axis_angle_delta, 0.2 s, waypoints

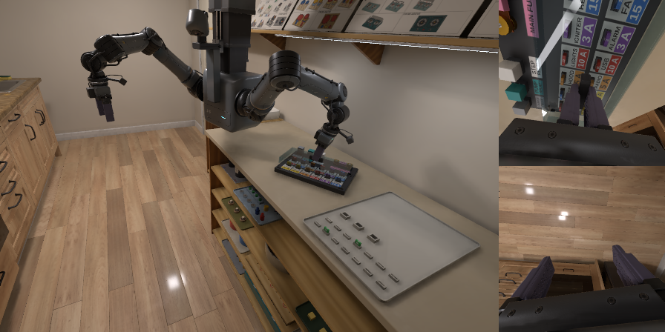R 566 -113 233, 0 0 -100, 0 100 0, 94. L -83 507 99, 6 -24 -97, 96 26 0, 13. Base. Camera 813 1037 572, -60 -64 -47, -75 66 5

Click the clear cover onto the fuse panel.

right position: 0.0 0.0 0.0
left position: 0.1 0.2 -1.0; rotation: 0.81 -0.59 -0.02 2.7; gripper: 0.0
base: 0.1 0.0 0.0
